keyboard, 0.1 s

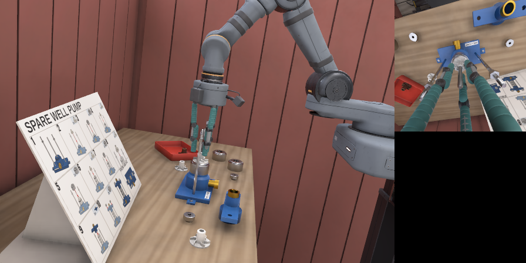R 51 276 966, 0 100 0, 37 0 -93, 33. Base. Camera 410, 3 23 97, 99 -13 0

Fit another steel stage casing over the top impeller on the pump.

> r18
